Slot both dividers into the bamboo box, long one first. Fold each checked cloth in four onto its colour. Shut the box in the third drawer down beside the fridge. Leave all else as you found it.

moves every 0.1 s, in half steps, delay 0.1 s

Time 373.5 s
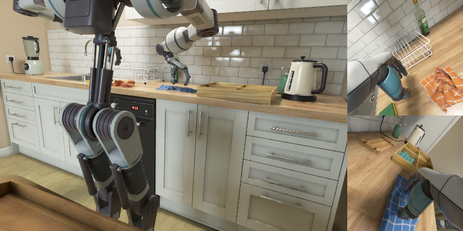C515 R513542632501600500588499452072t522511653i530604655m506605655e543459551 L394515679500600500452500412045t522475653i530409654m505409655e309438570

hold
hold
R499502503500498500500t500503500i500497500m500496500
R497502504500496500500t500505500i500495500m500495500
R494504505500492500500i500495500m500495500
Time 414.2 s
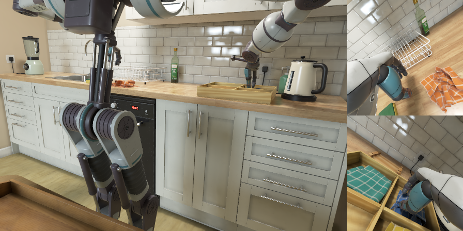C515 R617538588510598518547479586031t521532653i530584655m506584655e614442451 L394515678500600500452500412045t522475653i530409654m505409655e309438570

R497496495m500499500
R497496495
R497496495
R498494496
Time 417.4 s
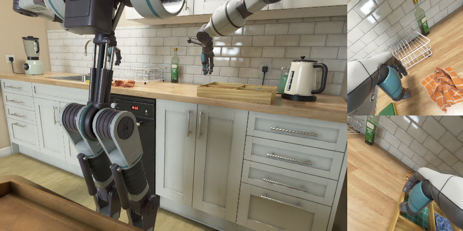C515 R552521615502600503544496590036t521530653i530586654m506586655e601428496 L394515678500600500452500412045t522475653i530409654m505409655e309438570

R408502540e455502575
R408504540498500501500e454504573
R406506539498500501500e450506573
R406508539e446508570
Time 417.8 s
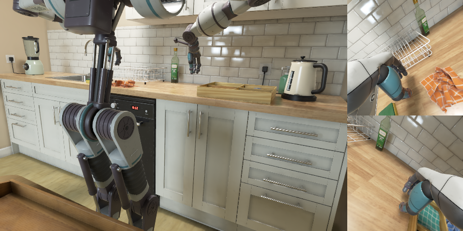C515 R532521624501600502544498590036t521530653i530586654m506586655e591428512 L394515678500600500452500412045t522475653i530409654m505409655e309438570

R407508538500498500500e442510568
R406510537e442512566
R406514535e439514565
R404514536e433516563
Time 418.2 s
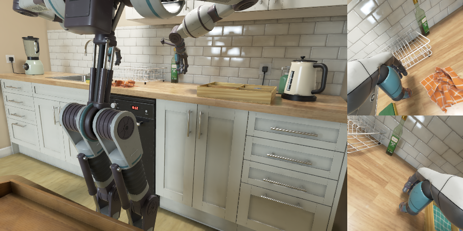C515 R511524632501600501543499590036t521530653i530586654m506586655e579430527 L394515678500600500452500412045t522475653i530409654m505409655e309438570

R405510538e431514558
R406512537e428516557
R406516535e426520553
R406514535e424520550
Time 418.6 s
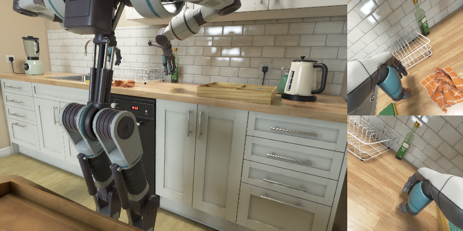C515 R491527640501600501543499590036t521530653i530586654m506586655e563434540 L393515678500600500452500412045t522475653i530409654m505409655e309438570

R406510537e421518547
R406514535e418522546
R406516535
R407512534e424556532
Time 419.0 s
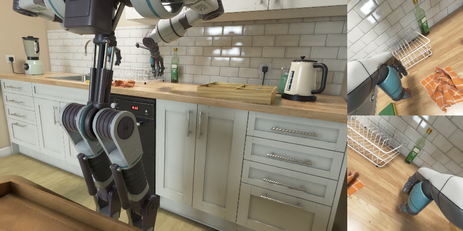C515 R470530647501600500543500590036t521530653i530586654m506586655e546438551 L394515678500600500452500412045t522475653i530409654m505409655e309438570

R413514531e433582523
R421520529e435590518
R430524527e438588511
R440522524e442582505
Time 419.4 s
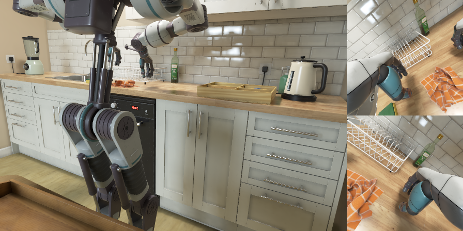C515 R451533654500600500543500590036t521530653i530586654m506586655e530453557 L394515678500600500452500412045t522475653i530409654m505409655e309438570

R448524522e445572501
R454528519e445562499
R457528517e445554499
R459524516e449546497
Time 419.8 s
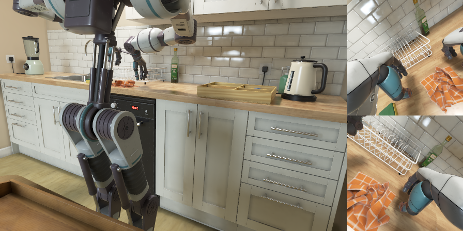C515 R440538658500600500543500590036t521530653i530586654m506586655e517469558 L394515678500600500452500412045t522475653i530409654m505409655e309438570

R471518513e461530498
R482512509e478514500
hold
hold
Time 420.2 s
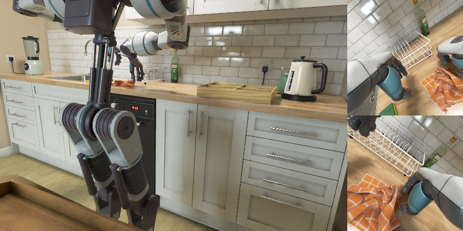C515 R434542661501600501543499590036t521530653i530586654m506586655e508475557 L393515679500600500452500412045t522475653i530409654m505409655e308438570

R501498502
hold
hold
R499506498500502500500
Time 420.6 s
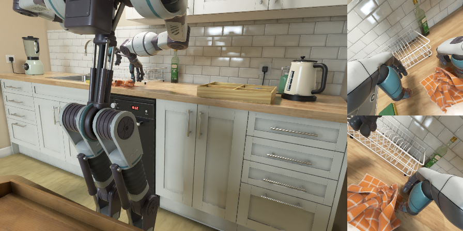C515 R434542661501600501543499590036t521530653i530586654m506586655e508475557 L394515678500600500452500412045t522475653i530409654m505409655e308438570

R500512500500504500500
R500516500500506500500
R499514498500506500500
R497514499500504500500
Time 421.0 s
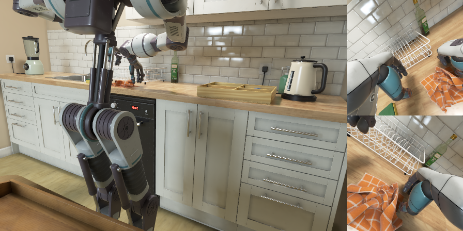C515 R434544661501600501546499589036t521530653i530586654m506586655e507476557 L394515678500600500452500412045t522475653i530409654m505409655e308438570

R497514499500502500500
R497514499500502500500
R496514502
R494510501
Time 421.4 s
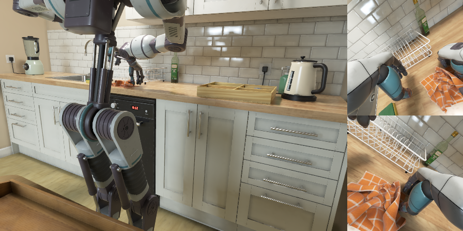C515 R434547661500600501548499588036t521530653i530586654m506586655e505478557 L394515678500600500452500412045t522475653i530409654m505409655e308438570

R493508499
R489506497
R489506497
R492508497
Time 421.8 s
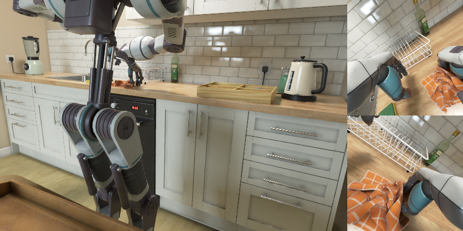C515 R432549660501600501548499588036t521530653i530586654m506586655e502480557 L394515678500600500452500412045t522475653i530409654m505409655e308438570

R497512499
hold
R502510499
hold
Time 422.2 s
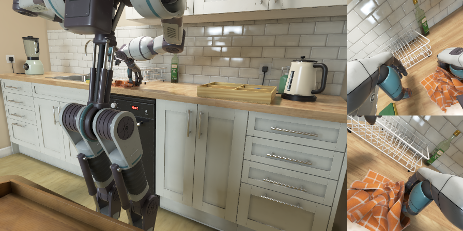C515 R431549660500600501548499588035t521531653i530587654m506586655e502480557 L394515678500600500452500412045t522475653i530409654m505409655e309438570

Rt501498501
Rt501500500i500499500m500498500
Rt501504500i500496500m500495500
hold
Ri500496500m500495500
Rt500504500i500496500m500495500
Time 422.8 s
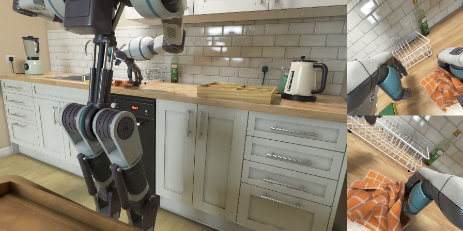C515 R431549660500600501548499588030t521532653i530584654m506582655e502480557 L394515678500600500452500412045t522475653i530409654m505409655e309438570

Ri500496500m500495500
Rt501504500i500496500m500495500
Rt501505500i500496500m500495500
Rt501506500i500496500m500495500
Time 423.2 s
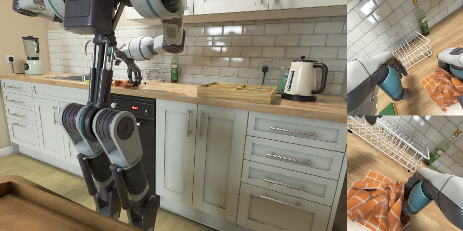C515 R431549660500600500548500588023t521533653i530579654m506576655e502480557 L393515678500600500452500412045t522475653i530409654m505409655e309438570

Rt501506500i500496500m500495500
Rt501507499i500496500m500494499
Rt501508499i500496500m500494499
Rt501508499i500496500m500495500
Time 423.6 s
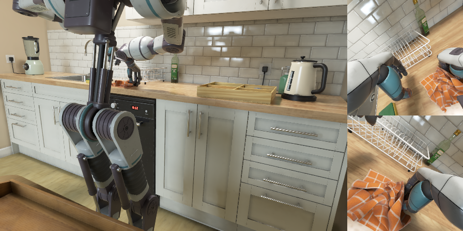C515 R431549660500600500548500588016t521535654i530574654m506570655e502480557 L393515678500600500452500412045t522475653i530409654m505409655e308438570

Ri500495500m500496500
Rt501507500i500495500m500496500
Ri500495500m500495500
Rt501508499i500495500
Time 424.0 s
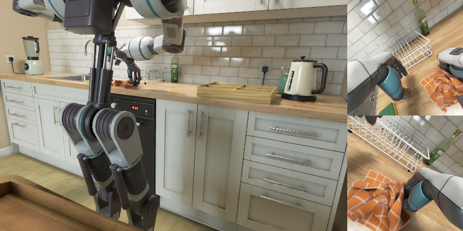C515 R431549660500600500548500588007t521539654i530569655m506565654e502480557 L394515678500600500452500412045t522475653i530409654m505409655e308438570

Rt501510499i500495500
Ri500494499
Rt500505499i500497499
Rt501516495i500492497m500495497
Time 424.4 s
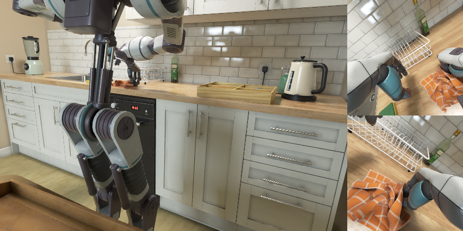C515 R431549660500600500548500588000t521543655i530563655m506562655e502480557 L393515678500600500452500412045t522475653i530409654m505409655e308438570

Rt503525491i499487495m501492496
Rt504531488i499483493m501490495
Rt504527489i499484492
Ri500482492
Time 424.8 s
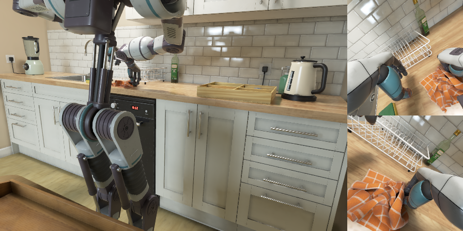C515 R431550660500600501548499588000t520550652i528561654m506556652e502480557 L394515678500600500452500412045t522475653i530409654m505409655e308438570

hold
hold
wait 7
R505504502
R508496503
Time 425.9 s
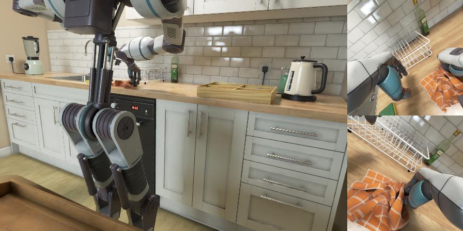C515 R431550660500600501548499588000t520550652i529561654m506556653e502480557 L394515678500600500452500412045t522475653i530409654m505409655e308438570

R514484502
R518472500e524480503
R524470499e528480502
R533476499e531486500
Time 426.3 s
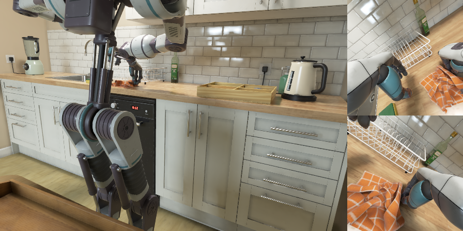C515 R434545660501600501548499588000t520550652i529561654m506556653e505478557 L394515679500600500452500412045t522475653i530409654m505409655e308438570

R538486501
R542496503t502510497i501493497m500503500
R544498502i501495497m500504500
R544496502t502512496i500494497
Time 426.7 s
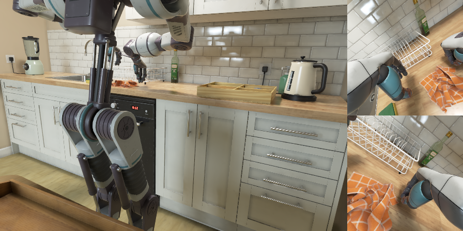C515 R443542661501600501548499588000t520550653i530562655m506558653e513476556 L394515678500600500452500412045t522475653i530409654m505409655e308438570

R544496502t504522491i499486493m500498498
R544496502t503518492i499487494m500498498
R545496504t502510496i500492497m499500500e533492494
R545498504t501502499i499498499m499503502e533490494
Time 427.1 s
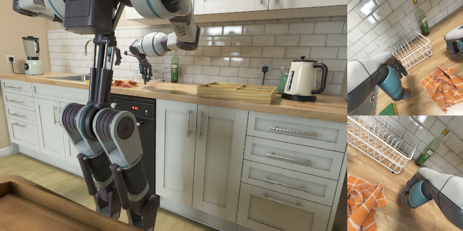C515 R452541661501600501548499588000t521553652i531563654m506560652e520476555 L394515678500600500452500412045t522475653i530409654m505409655e308438570

R545498504t500497500i500501500m500504502
R545500504m500504502
R545500504m500502501
R543500505
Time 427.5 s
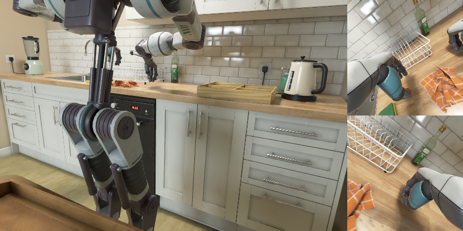C515 R462541662501600501548499588000t520550652i531565654m505564654e527475553 L394515678500600500452500412045t522475653i530409654m505409655e308438570

R543502505t502509497i499493498m500497499
R543502505t503520492i499487494m501493496
R543502505t503521491i499486493m501493496e528494493
R539500502t502512495i499492496m501497498e524492494
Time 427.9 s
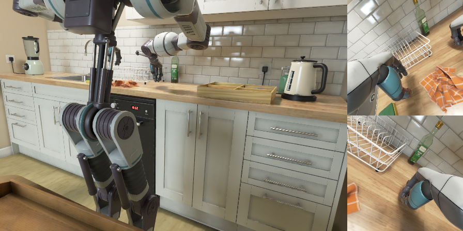C515 R472541664501600501548499588000t520553651i532562654m506562653e533475551 L394515678500600500452500412045t522475653i530409654m505409655e308438570

R530500502t501504498i499497499m500499500
R519500502t500496501i499502501m500502501
R507502501t500496501
hold
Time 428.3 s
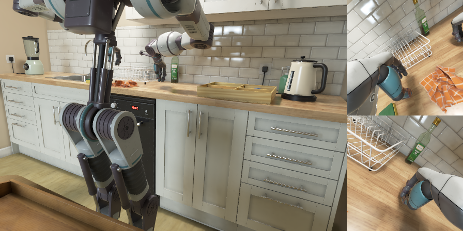C515 R477541664500600501548499588000t520551651i532564654m506563654e537474550 L394515678500600500452500412045t522475653i530409654m505409655e309438570

hold
Rt501509497i499494498m500497499
R497500499t503519493i499487495m500494497
R490500498t504524490i499485493m501492496
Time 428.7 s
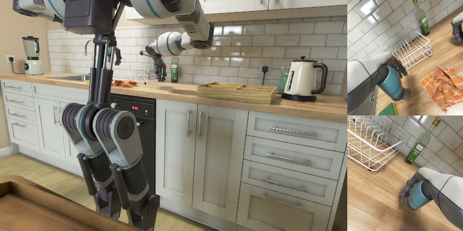C515 R477541664501600501548499588000t520551651i531563654m506563654e538474550 L393515678500600500452500412045t522475653i530409654m505409655e308438570

R478502500t503515494i499490495m501495497
R455502500t501506497i497496498m500498499
R437500501t500499500i497502501m499500500
R426500500t500495502i498503502m500501501e449498519
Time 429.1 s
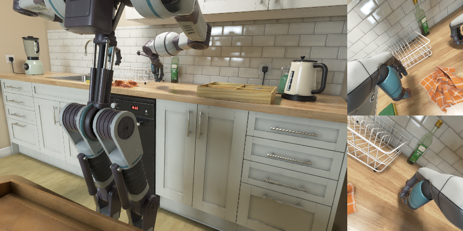C515 R470541664500600501548499588000t520553650i533562654m506562653e534475551 L394515678500600500452500412045t522475653i530409654m505409655e309438570

R423500499t500495501e445496519
R423500499i500501500e441498517
R424500501
R424500501t501510497i499494497m500497498
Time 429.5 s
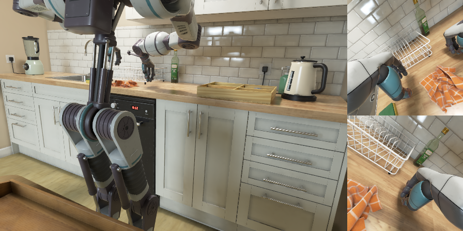C515 R454541664501600501548499588000t520549651i532564655m506563654e522474555 L393515678500600500452500412045t522475653i530409654m505409655e308438570

R428504499t503520493i499487494m500494496
R441510499t504524491i498484493m501492496
R456520498t503515495i498490496m501495498
R471526497t501507498i498496498m500498499e474508502
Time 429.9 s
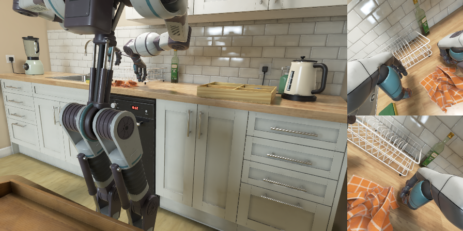C515 R440543664501600501548499588000t520554650i533561653m506562653e510476557 L393515678500600500452500412045t522475653i530409654m505409655e309438570

R483528497t500499500i498500500m499500500e482506500
R490524498t500495501i499502501m499501501
R497522499
R500518500m500501500
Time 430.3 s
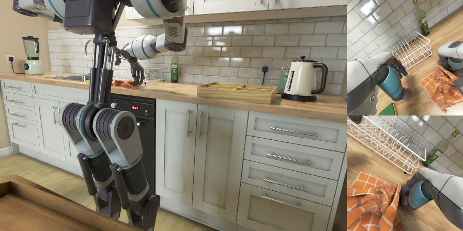C515 R436548663501600501548499588000t519551651i531564655m505563654e505478557 L394515678500600500452500412045t522475653i530409654m505409655e309438570

R500512500t501503499i500497499m501499499
Rt502515495i499488496m501491497
Rt504524490i498482492m501488495
Rt504523491i497482493
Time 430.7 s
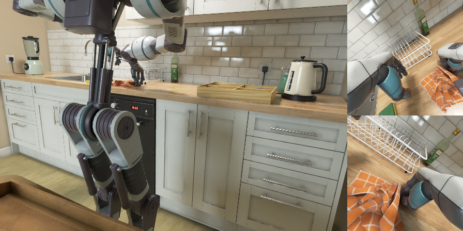C515 R436549663500600501548499588000t520551651i532561654m506561654e504479557 L394515678500600500452500412045t522475653i530409654m505409655e309438570

Ri496485493
Ri494490495
Rt505519492i497487493m502492496
R501504502t508520492
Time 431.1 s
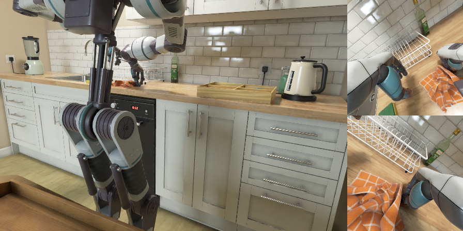C515 R436550663500600501548499588000t517555650i529558654m504560654e504479557 L393515678500600500452500412045t522475653i530409654m505409655e309438570

Ri500484493
Rt509520493
R503506501
R505506502t508520492
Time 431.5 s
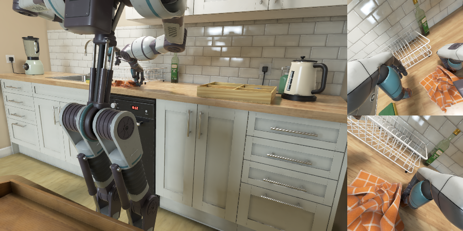C515 R436550663501600501548499588000t516555650i528559654m505561654e504479557 L394515678500600500452500412045t522475653i530409654m505409655e309438570

R513506503t508520492
R523506502i500484492
R532506501
R538506503
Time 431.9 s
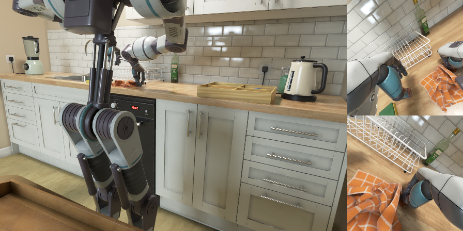C515 R439550663501600501548499588000t517556650i530559654m505561655e506479556 L393515678500600500452500412045t522475653i530409654m505409655e308438570

R539506505
R538506503
R538506503
R538506503e529496496
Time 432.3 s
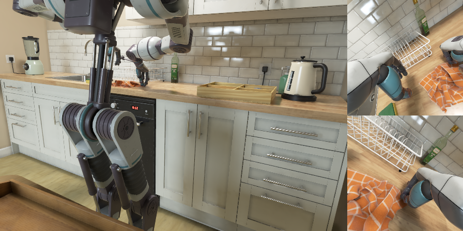C515 R447549664500600501548499588000t517557650i530559653m505561655e513480555 L393515678500600500452500412045t522475653i530409654m505409655e309438570

R540506504
R539506502
R539506502
R539506502
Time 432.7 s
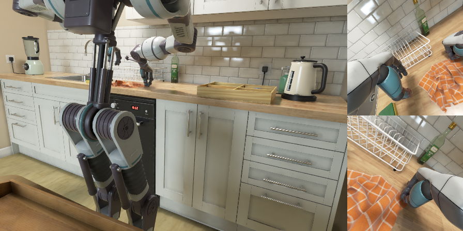C515 R453549664501600501548499588000t517557650i530559653m505561655e517479555 L393515678500600500452500412045t522475653i530409654m505409655e308438570

R538506503
R539506502
R539506502
R538506503
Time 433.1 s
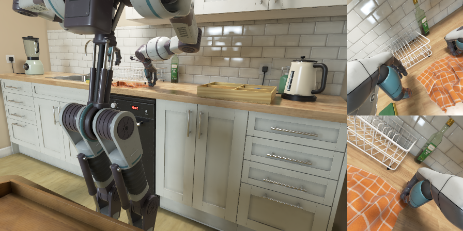C515 R461549665501600501548499588000t517557650i530559653m505561655e523479553 L393515678500600500452500412045t522475653i530409654m505409655e308438570

R539506502e524494494
R539506502e526494494
R538506503e526498494
R537506501
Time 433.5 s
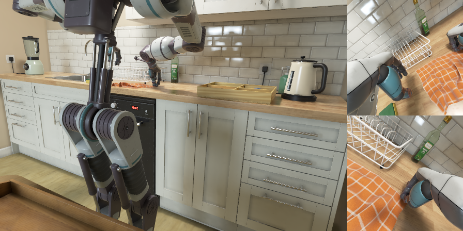C515 R468549666501600501548499588000t517557650i530559653m505561655e528478552 L393515678500600500452500412045t522475653i530409654m505409655e309438570

R538506503
R538506503
R535506502
R525506501
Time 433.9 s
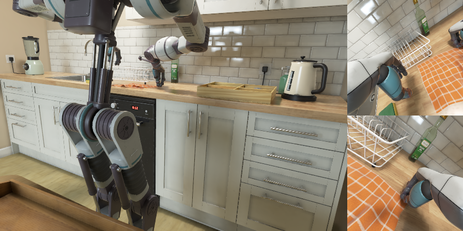C515 R476549666501600501548499588000t517557650i530559653m505561655e534478550 L393515678500600500452500412045t522475653i530409654m505409655e308438570

R515506499
hold
R504506500
hold
hold
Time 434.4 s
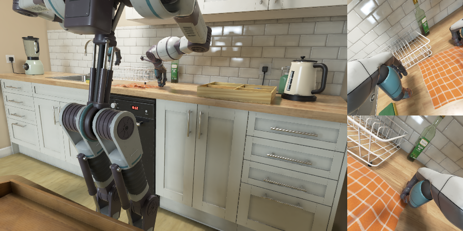C515 R478549666501600501548499588000t517557650i530559653m505561655e535478550 L393515678500600500452500412045t522475653i530409654m505409655e308438570

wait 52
R502502499 L503504501t500504500i500496500m500497500
R501494497 L505508502t500506500i500493500m500494500
R498482496i498484493 L509516500t500506500
R493470495 L512522501
R483470484e505482502 L515526499500502500500
